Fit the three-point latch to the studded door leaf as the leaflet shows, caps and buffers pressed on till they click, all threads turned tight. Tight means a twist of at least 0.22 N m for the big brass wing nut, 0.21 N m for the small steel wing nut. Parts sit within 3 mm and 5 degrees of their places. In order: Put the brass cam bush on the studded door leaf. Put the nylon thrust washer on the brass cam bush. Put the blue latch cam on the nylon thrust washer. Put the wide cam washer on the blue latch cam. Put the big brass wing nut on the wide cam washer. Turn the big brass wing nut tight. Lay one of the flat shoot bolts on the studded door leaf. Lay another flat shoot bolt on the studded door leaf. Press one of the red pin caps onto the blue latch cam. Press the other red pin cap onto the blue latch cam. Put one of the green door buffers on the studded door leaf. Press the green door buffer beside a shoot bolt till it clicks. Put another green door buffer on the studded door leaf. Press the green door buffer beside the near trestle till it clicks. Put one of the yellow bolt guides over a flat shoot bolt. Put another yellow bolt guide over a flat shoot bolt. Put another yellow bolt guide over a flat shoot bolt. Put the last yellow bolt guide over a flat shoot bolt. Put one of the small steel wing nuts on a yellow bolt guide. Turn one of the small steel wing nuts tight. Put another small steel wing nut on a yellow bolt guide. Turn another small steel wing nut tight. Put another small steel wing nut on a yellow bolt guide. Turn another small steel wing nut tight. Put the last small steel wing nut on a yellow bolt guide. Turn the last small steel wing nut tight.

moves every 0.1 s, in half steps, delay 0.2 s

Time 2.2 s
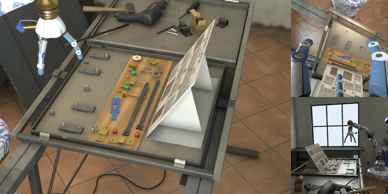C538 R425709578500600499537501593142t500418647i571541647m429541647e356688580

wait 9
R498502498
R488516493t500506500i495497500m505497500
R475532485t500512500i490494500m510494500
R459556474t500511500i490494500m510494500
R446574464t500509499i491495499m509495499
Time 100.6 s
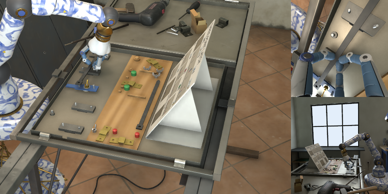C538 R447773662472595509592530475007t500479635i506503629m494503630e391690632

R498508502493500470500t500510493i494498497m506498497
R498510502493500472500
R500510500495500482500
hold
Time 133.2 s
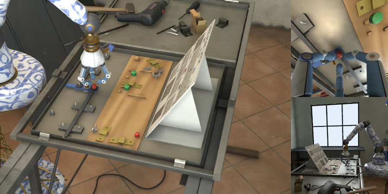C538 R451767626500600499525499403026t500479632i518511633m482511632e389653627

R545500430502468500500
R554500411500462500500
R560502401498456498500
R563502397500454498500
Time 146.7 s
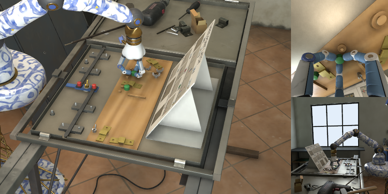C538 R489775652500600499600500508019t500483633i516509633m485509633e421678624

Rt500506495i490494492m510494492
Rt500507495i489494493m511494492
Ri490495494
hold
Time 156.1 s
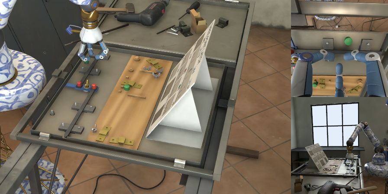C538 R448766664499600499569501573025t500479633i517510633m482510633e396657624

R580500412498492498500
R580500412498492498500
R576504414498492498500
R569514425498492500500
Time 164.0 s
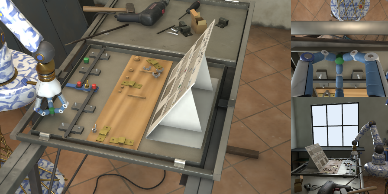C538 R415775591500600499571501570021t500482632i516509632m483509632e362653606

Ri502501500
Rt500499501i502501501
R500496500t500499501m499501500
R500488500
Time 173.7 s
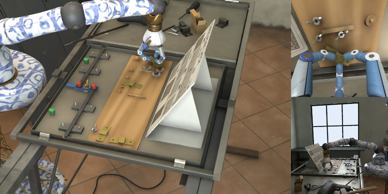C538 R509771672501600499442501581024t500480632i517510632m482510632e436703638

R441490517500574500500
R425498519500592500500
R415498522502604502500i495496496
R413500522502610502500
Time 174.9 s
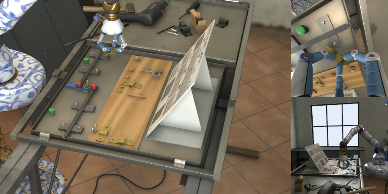C538 R463767684501600498598499518024t500480632i517509632m482510632e408663638

R462512510500546502500e483488517
R480508505500524500500
hold
Ri496497498m504497498
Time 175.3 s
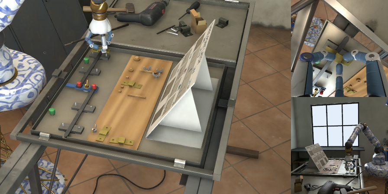C538 R454768686500600499597499477024t500480632i517509632m482510632e404660642

R500500500500500502500t500503498i497498498m503498498
hold
hold
hold
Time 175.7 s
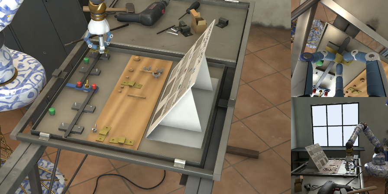C538 R453769687500600499596499473024t500480632i517509632m482510632e404660642

R502502500502500502500
R504506498504500508500
R504508498504498510500
R502508498
R500506500500500502500
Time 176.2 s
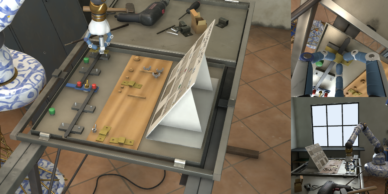C538 R453769687498600500596502473024t500480632i517509632m482510632e405661642

R500506500
R500508500
R500508500
R500508500
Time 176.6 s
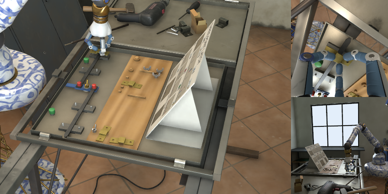C538 R453771686495600501596505474024t500480632i517509632m482510632e407662641

R500508500i498497498m502498499
R500508500
R500506500
R500506500
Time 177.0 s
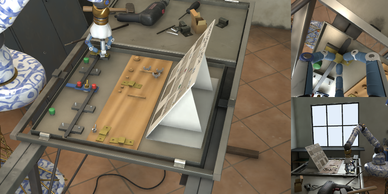C538 R453773686495600501596505473024t500480632i517509632m482510632e409663641

hold
R500498500
Ri497498498m503497498
hold
hold
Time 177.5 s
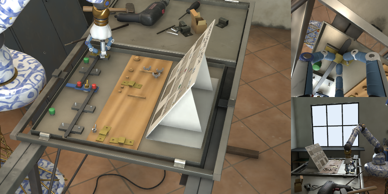C538 R453774686495600501596505473024t500480632i517509631m482510632e409663641

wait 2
R500500500i498498499m502498499
Rt500501500i499500500m501499500
Rt500499500i501500500m499500500
Rt500498500i501501500m499501500
Rt500497500i502501500m498501500
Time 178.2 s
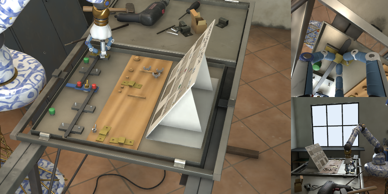C538 R453774686495600501596505474024t500480632i518509632m482510632e409663641

Rt500497500i503502500m497502500
Rt500496500i504503500m497502500
Ri503503501
hold
Rm499501501
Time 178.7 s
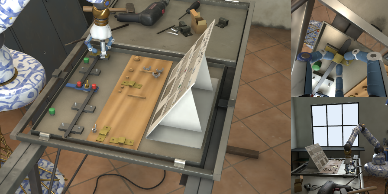C538 R453774686495600501596505474031t500476632i520510631m479511632e409663641

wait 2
R500492500t500498500i502502500m498502500
R500484500500502500500
R498476500
R500472496500502498500
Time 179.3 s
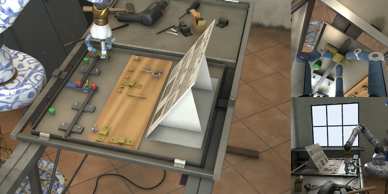C538 R453773687495600501596505473037t500473632i523513632m477513633e408663641

R511472481500504498500
R524476465500506498500
R539486440
R552496420498504498500
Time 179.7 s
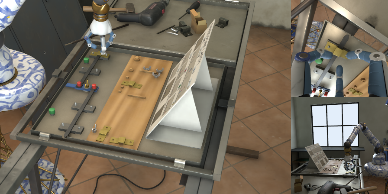C538 R455767684496600501596504471040t500472632i524514632m476514633e405661641

R568500399498504498500
R575500387498504498500
R579500380498504496500
R577502380498506496500
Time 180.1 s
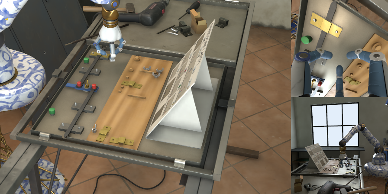C538 R466766667497600500595503468040t500472632i524514632m476514633e407662634

R569510391e528536453
R560518405498504498500e528540457
R547522430
R532518451
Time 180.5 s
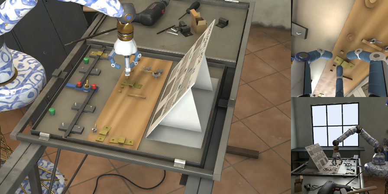C538 R482767643498600500594502465040t500472632i524514632m476514633e412668624

R517510475
hold
R500500500500500498500
hold
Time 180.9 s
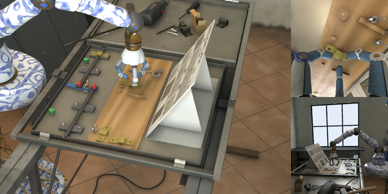C538 R488770634498600500593501464040t500472632i524514632m476514633e416675620

hold
hold
R498504502500502498500
R498510500
R498516500
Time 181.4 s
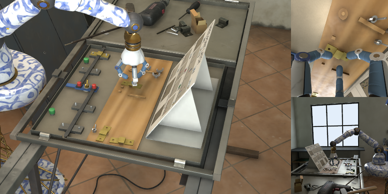C538 R488770634499600500593501464040t500472632i524514632m476514633e416674620

R498520500
R498518500
R500514498
hold
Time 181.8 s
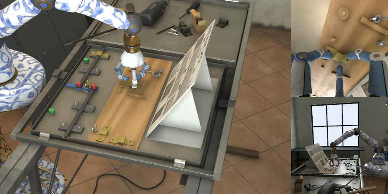C538 R487773635500600500593500464040t500472632i524514632m476514633e416675620

R500502500
hold
hold
Rt500504500i498498500m502498500
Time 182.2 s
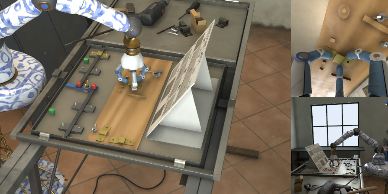C538 R487775634500600500593500464040t500472632i524514632m476514633e417676619

Rt500506500i496497500m504497500
Rm504497500
Rt500503500i496498500m504498500
Rt500502500i496498500m505498500
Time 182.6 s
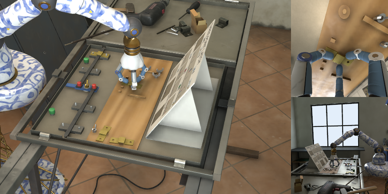C538 R487775634500600500593500464033t500477632i522512632m478512633e417676619

Rt500502500i496498500m505498500
Rt500503500i498499500m500500499
Rt500504500i501500500m499500500
Rt500500499i497498498m504498498
Rt500501498i494497496m508496496
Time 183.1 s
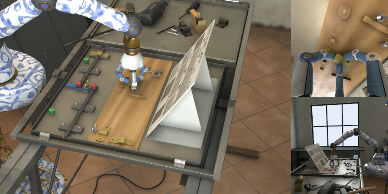C538 R487775634500600500593500464026t500480633i519511633m481511633e417676619

hold
Ri495498498m505498498
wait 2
R500494500
R498488502
R486476507t500502499m505498498
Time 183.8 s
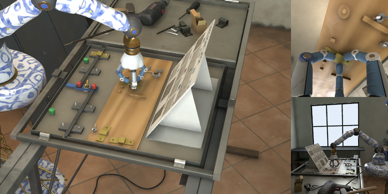C538 R487775634500600500593500464024t500480632i518510632m483510632e417675619

R469468515500498498500
R449462526500496500500
R434464537500496500500
R420476548500494502500i495498497m505497497
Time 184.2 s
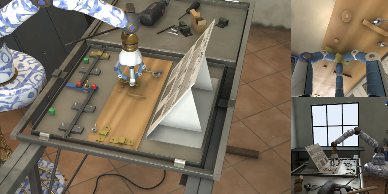C538 R484771636501600499593499464024t500480632i517510632m483510633e414672620

R408490552500494502500t500503498i494497496m506497496
R402498554500494502500t500504498i493497496
R402500552500494502500m507497496e445460523
R410500548502494502500
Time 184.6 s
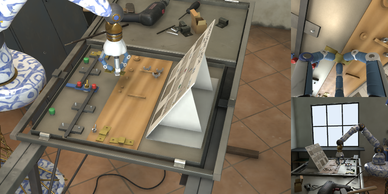C538 R468766645501600499595499468024t500480632i517510632m483509633e402661625

R422504542502494502500
R441510533
R459512524500498502500
R479510513500498502500
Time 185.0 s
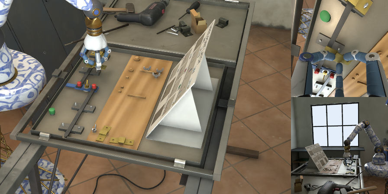C538 R450767654501600499596499472023t500480632i517510632m483510633e391653630

hold
hold
hold
hold
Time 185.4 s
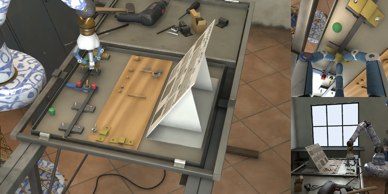C538 R444769658501600499596499473023t500480632i517510632m483510633e390652632

R500502500498500502500
R502506500496498504500
R502508502494498504500
R500508500
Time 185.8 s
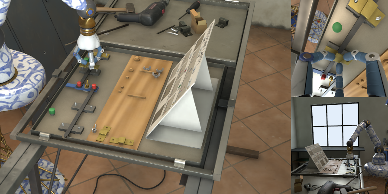C538 R444769657499600498596500473023t500480632i517510632m483510633e390652632

R498506500
R498506500
R500508500
R500508500
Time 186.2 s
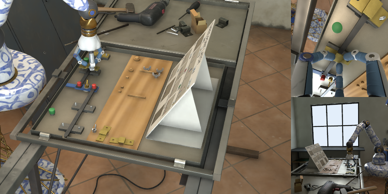C538 R444771658498600496597501474023t500480632i517510632m483510633e393654632

R500508500
R500508500t500503498i495496497m506497496
R500508500t500502498i496497498m505497497
R498508500
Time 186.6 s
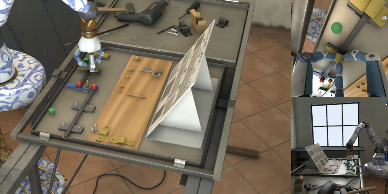C538 R445773658498600496597501474023t500480632i517510632m483510633e394654632

R498506500
hold
R500498500t500503498i495497497m506497496
hold
